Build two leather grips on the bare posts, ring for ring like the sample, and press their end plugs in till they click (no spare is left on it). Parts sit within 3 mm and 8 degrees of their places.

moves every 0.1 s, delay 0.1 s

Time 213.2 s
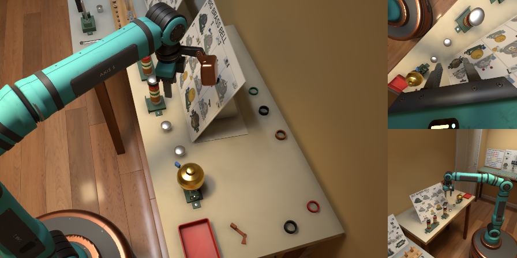C554 R482692423500600501521499598050

R545499439500513500500
R545500439499513499500
R545499439499513499500
R545500439499513499500
R545500439499513499500
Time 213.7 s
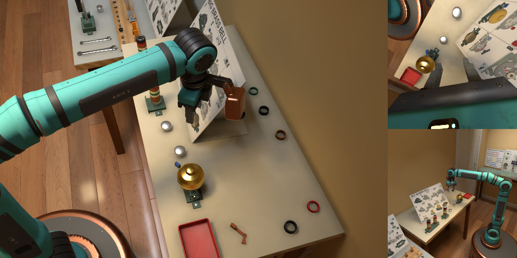C554 R499692399500600501538499593050

R546501439499512500500
R547502440499512500500
R548506442499511500500
R549511444499511499500
R551518448499510499500
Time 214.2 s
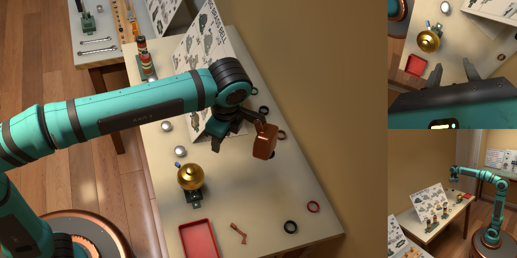C554 R517693376499600501553499585050

R552522451499509499500
R553527454499507499500
R553531456
R553532457
R553533458
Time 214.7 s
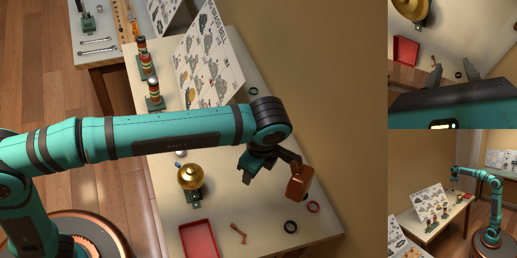C554 R535701358500600501561499579050

R553534459
R552535460
R549538462
R545541466
R533540474
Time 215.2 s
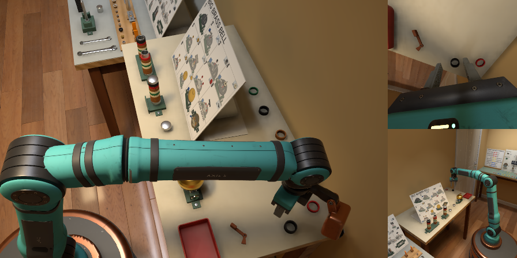C554 R558717340500600501561500579050

R521534483
R509522492
R503511497
hold
R500500500500500500500
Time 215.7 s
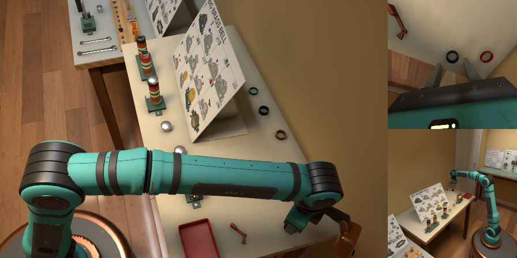C554 R565728335500600500561500579050

hold
hold
R498509501
R498519501
R498526501
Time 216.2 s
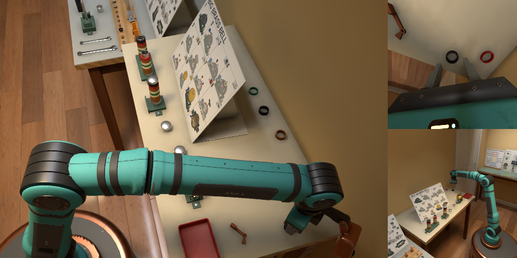C554 R565729335500600500561500579050

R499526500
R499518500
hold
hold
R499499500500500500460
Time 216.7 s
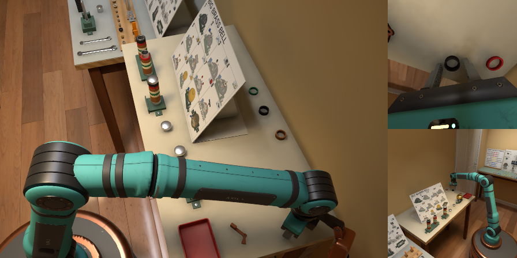C554 R565738335500600500561500579050

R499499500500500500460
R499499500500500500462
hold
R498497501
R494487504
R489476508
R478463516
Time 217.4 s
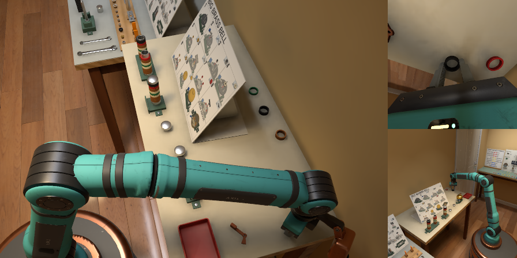C554 R565737335500600500561500579033

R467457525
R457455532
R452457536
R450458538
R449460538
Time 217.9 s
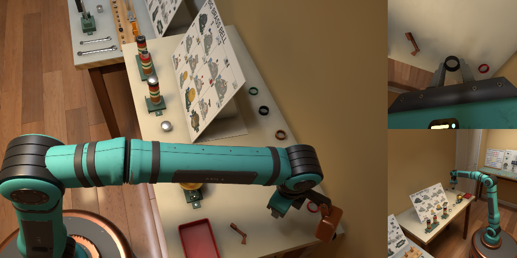C554 R553722344500600500561500579033

R449460539
R448460538
R448462540
R448464542
R449468545
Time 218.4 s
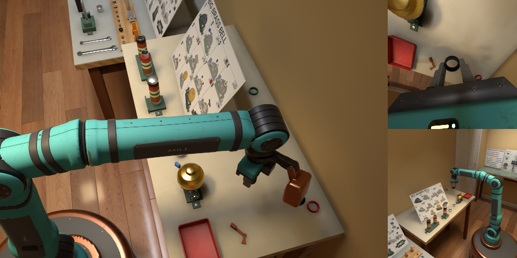C554 R533707360500600500561500579033

R449473548
R450480552
R451487555
R452493557
R453496558
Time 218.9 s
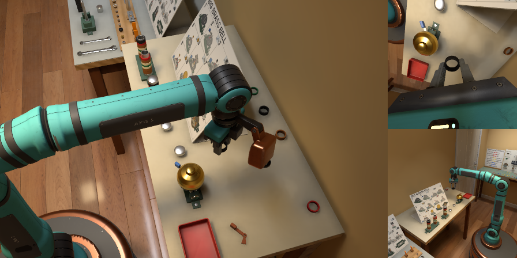C554 R514697379500600500561500579033

R454498559501497500500
R454499559501493500500
R454499559501489501500
R454500559500487501500
R455500560500485501500
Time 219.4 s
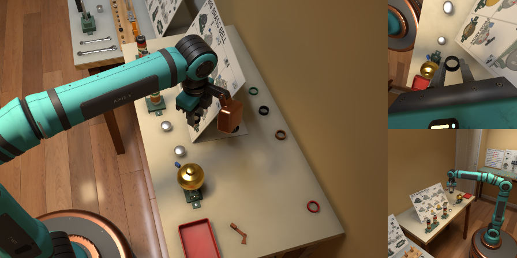C554 R496696402501600500557500582033

R455500560501483500500
R456500561501482500500
R458500562501481500500
R461502564501481501500
R464503565501480501500
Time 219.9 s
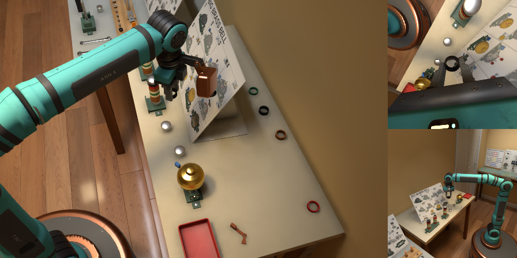C554 R480696426501600500537500593033

R466504567501480501500
R469505568501480501500
R470506569500481501500
R472506569500481500500
R472507568501482500500
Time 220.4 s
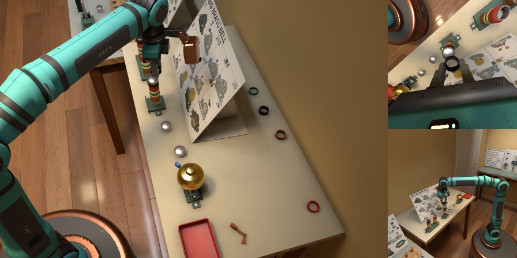C554 R467698453500600500511500599033

R472507567501483500500
R475509561501485501500
R478511553501487501500
R484514540501490501500
R489515527501493500500
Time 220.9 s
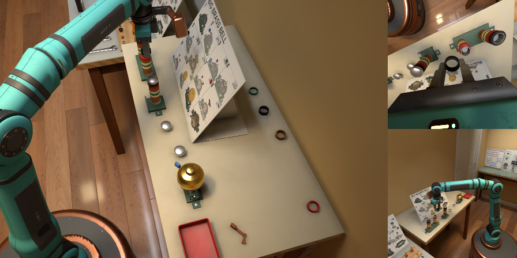C554 R457701478500600500488500599033

R494511515
hold
hold
hold
hold
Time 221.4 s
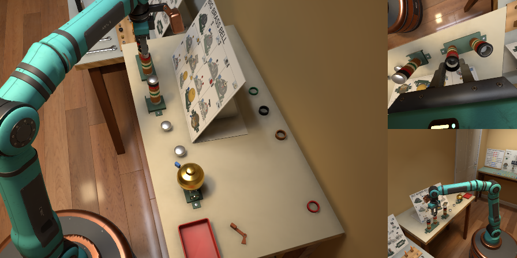C554 R454706485500600500482500598033

R501504499
R502508499
R502512499
R501512499
R500512499
R499512499
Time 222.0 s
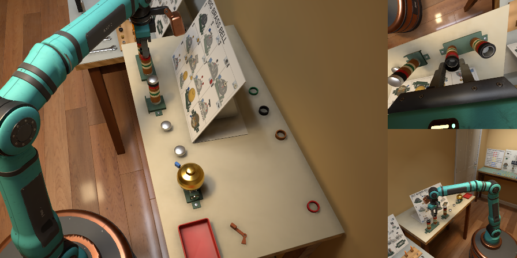C554 R455709486500600500482500598033

R500509499
hold
R500501498
hold
hold
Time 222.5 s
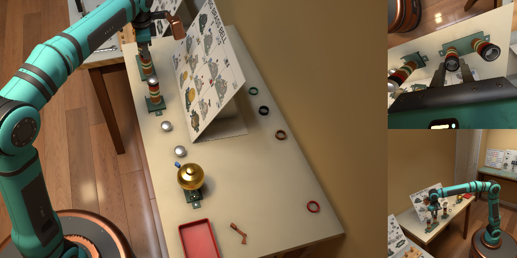C554 R455713486500600500482500598033

hold
hold
R500499499500500500517
hold
hold
hold
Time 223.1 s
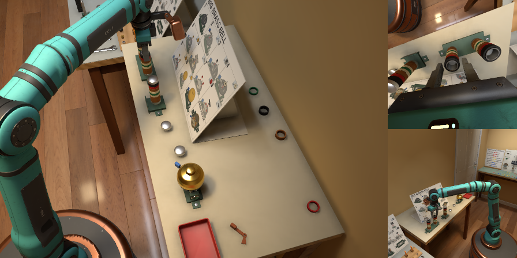C554 R455713486500600500482500598050

R500491498500500500503
R500479498
R503467489500501500500
R509460474500503500500
R515464456500505500500
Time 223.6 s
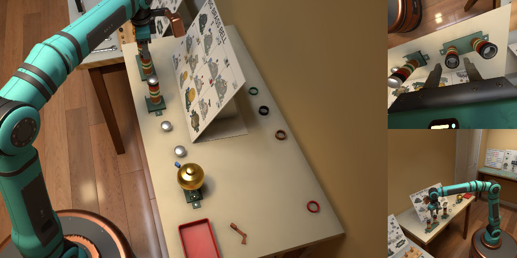C554 R455708485500600500483500598053

R520473442500507500500
R523483434500508500500
R525491430500508500500
R526495429500508500500
R526497428500508500500
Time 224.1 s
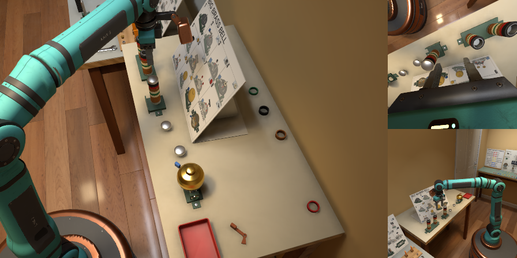C554 R462699464500600501491499600053

R526498428500509500500
R526499428499509499500
R526500428499509499500
R526500428499509499500
R526504428499509500500
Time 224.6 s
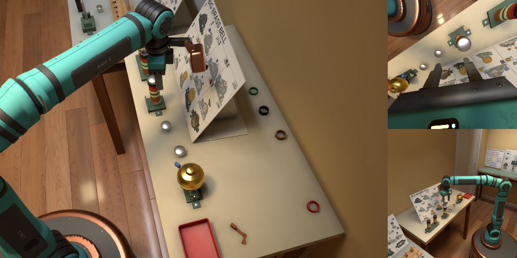C554 R472698436500600501503499600053

R525509429499509500500
R524520433499508500500
R522533440499508499500
R518546449499507499500
R514556459499507499500
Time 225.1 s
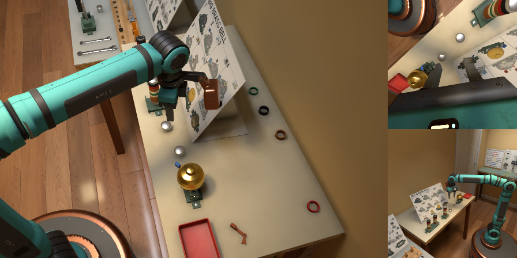C554 R482703410499600501515499599053

R510557470499506499500
R506550481500505499500
R503535490
R500519496
hold
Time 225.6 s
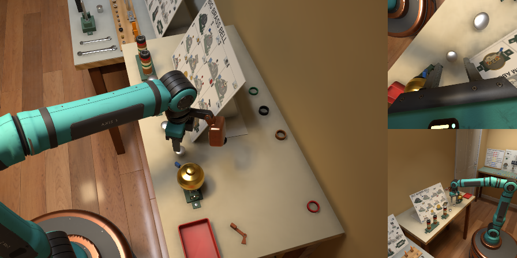C554 R486724398500600501523499597053

R499502499
hold
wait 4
R499499501
hold
hold
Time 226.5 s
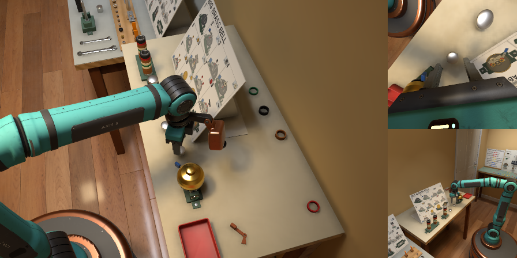C554 R486726398500600501523499597053

hold
hold
R499509499
R499519500
R500527500
R500526500
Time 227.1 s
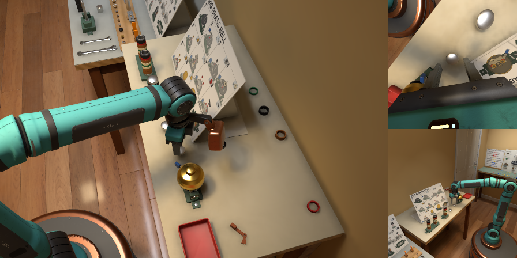C554 R486728398500600501523499597053

R499519499
R499509499
hold
R499500499500500500460
R499499500500500500460
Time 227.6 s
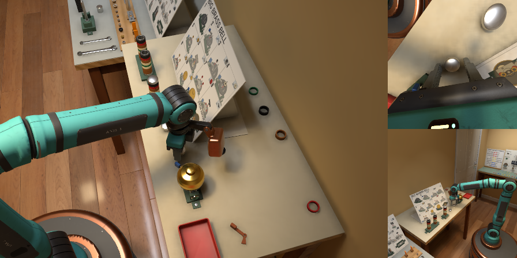C554 R486735398500600501523499597053

R499499500500500500460
R499499500500500500465
R499497500
R499485501
R498470504
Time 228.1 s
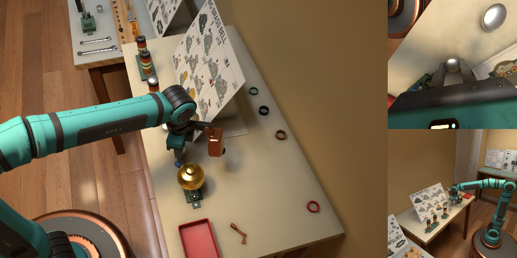C554 R486735398500600500523500597034

R496452509
R494438514
R492431520
R490429524
R487433533500499501500
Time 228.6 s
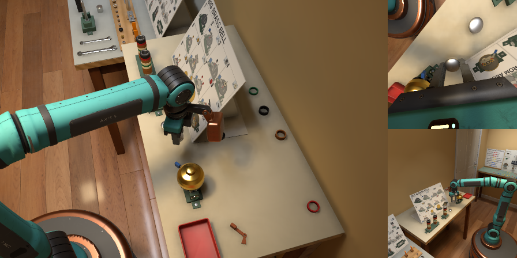C554 R485718402500600500523499597034

R484440542500498501500
R480454553500496501500
R477468562500494500500
R474481568500492500500
R473491572501491500500
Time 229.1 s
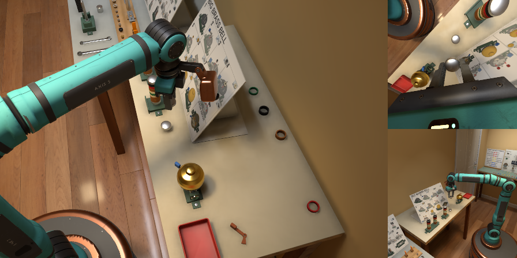C554 R479696419500600500520500598034

R472496573501491501500
R472499573501491501500
R472499573501491501500
R473500574501490500500
R473500574501490500500
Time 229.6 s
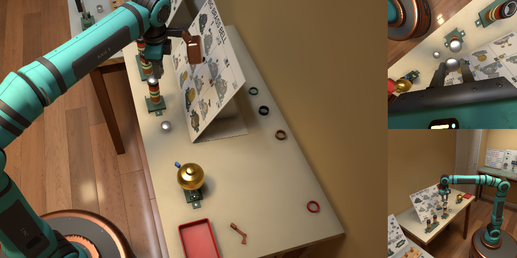C554 R469694447500600500508500600034

R472500573501490500500
R472500573501491501500
R472501573500491501500
R473503573500491501500
R473506572501491500500
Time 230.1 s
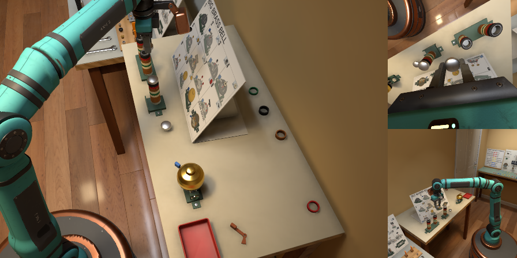C554 R459694476500600500495500600034

R475511567501492500500
R478517559501493500500
R484522544501495501500
R489524528501496501500
R495517513
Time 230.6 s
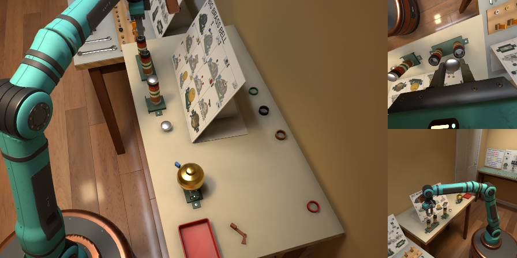C554 R450699502500600500484500599034

hold
hold
hold
hold
R499499499
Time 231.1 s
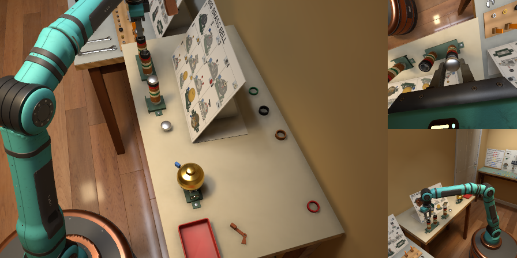C554 R449703506500600500482500598034

R499502499
R500507499
R500511498
R500512498
R500512498
R500511499
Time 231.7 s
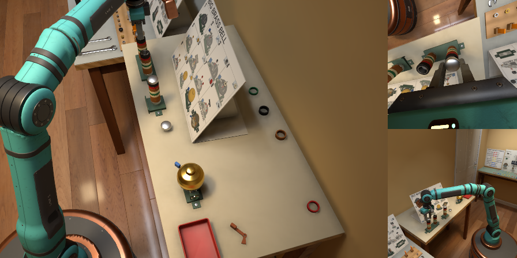C554 R449707506500600500482500598034

R500511499
R500511499
R500509499
R500509499
R500505499
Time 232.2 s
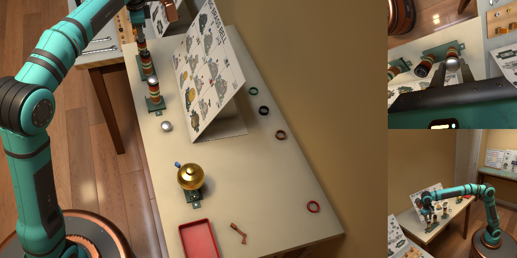C554 R449710506500600501482499598034

R500499499
R500495499
R499492499
R499491499
hold
hold
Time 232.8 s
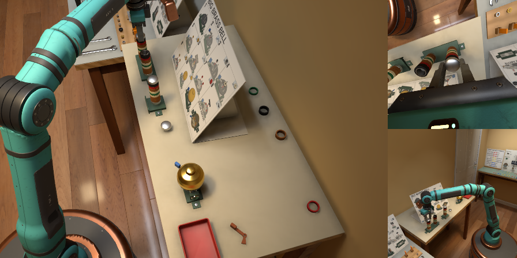C554 R449709506500600500482500598034

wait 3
R500497498
hold
R500497497
hold
hold
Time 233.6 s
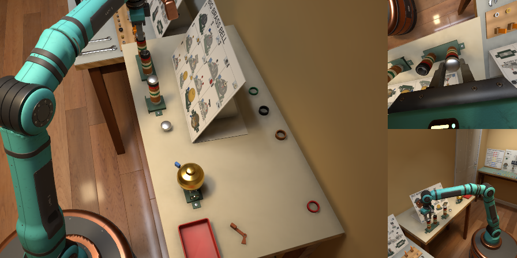C554 R449708506500600500482499598034

hold
R500501498
R500504498
R500505499
R499504499499500500516
R499502499
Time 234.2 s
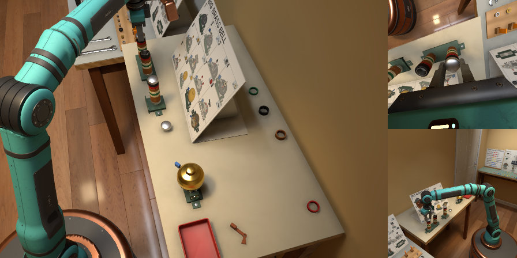C554 R449709506500600501482499598034

hold
hold
R500497498500500500503
R500486498501501500500
R501472495501504500500
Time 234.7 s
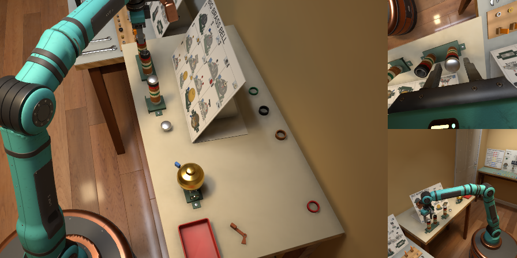C554 R449710506500600500482500598053

R504458486500511500500
R507451475500518500500
R511455463500522500500
R514463454500524500500
R515474450500525500500
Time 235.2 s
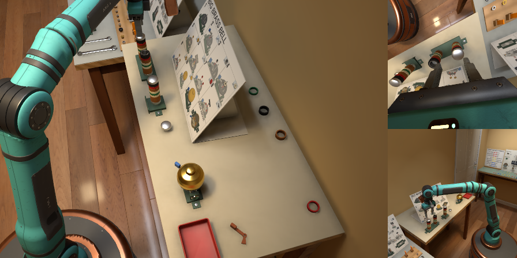C554 R450696500500600500498500600053

R516483449500526500500
R516490449500526500500
R515494449499525500500
R515496450499525500500
R515498451499525500500
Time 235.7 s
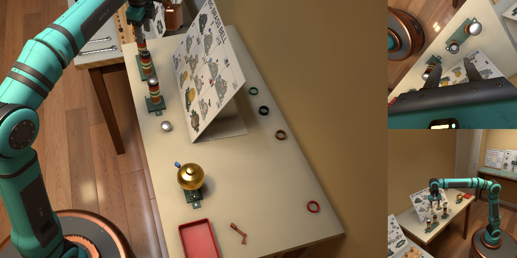C554 R456689481500600501532499595053

R515499451500526499500
R514502452500526499500
R514505452500525500500
R514508453499525500500
R514512455499525500500
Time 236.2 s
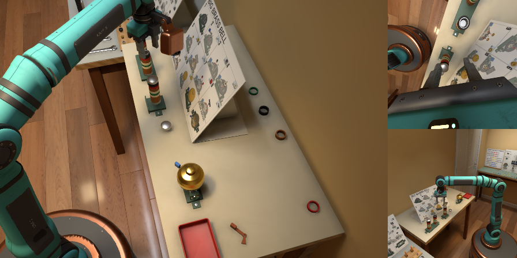C554 R462690462500600501563499577053

R514516456499526500500
R513521457500525500500
R512525458500525500500
R512529460500525500500
R511533461499525500500
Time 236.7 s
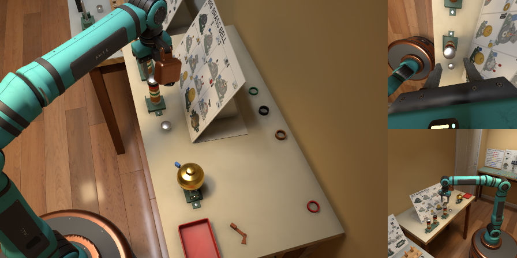C554 R467697445500600501586500551053

R511536462499526500500
R511539462499526499500
R511543463500525499500
R510546465500524499500
R507544473500520500500
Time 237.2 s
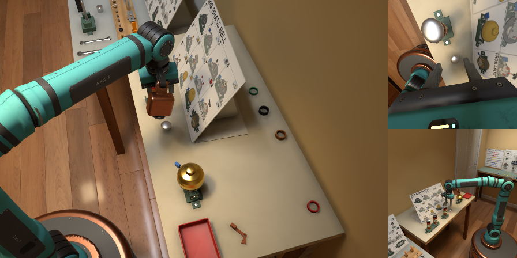C554 R472712430500600500598500518053

R505536482500516500500
R502524490
R501512495499505500500
hold
hold
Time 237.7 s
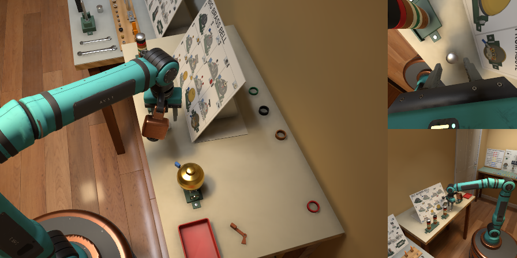C554 R474725423500600501600500498053

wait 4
R499500500
hold
hold
R499509500
R499519500
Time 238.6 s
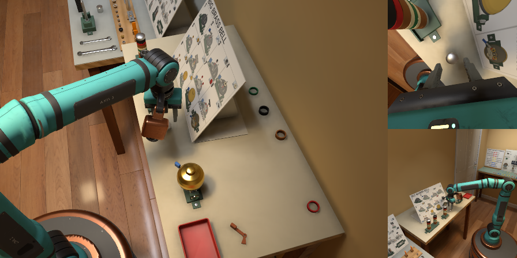C554 R474726423500600500600500497053

R499526500
R499526499
R499518499
hold
hold
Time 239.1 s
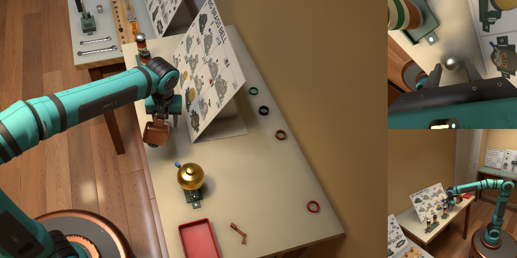C554 R474735423500600500600500497053

R500500499500500500460
R500499499500500500460
R500499499500500500460
hold
R499497500
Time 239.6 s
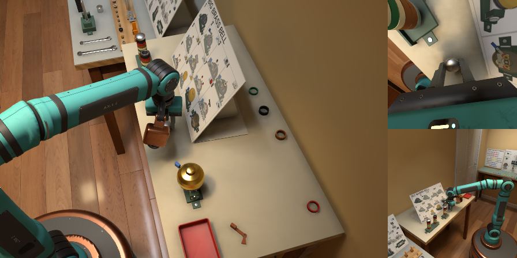C554 R474735423500600500600500497034

R499487501501495500500
R498474503501490500500
R497461506500484500500
R496453509500479500500
R495451512500477500500
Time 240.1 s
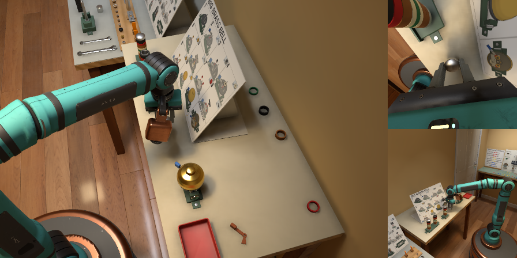C554 R474728424500600500600500508034

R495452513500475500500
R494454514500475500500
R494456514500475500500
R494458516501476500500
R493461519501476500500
